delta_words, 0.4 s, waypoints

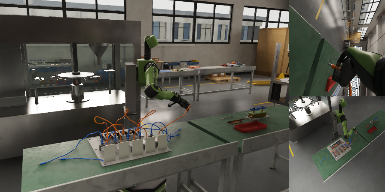R 401 599 1926, 76 62 -22, 23 5 97, 0, tips 20 36 106, 20 56 108, 6 45 63, -10 44 55. Base. Camera 1629, 0 24 97, 100 -1 0

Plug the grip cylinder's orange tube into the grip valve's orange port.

R down 1 away 2 tipaway 0 open 1t502523485i504478483m500500500r500500499 B500500500
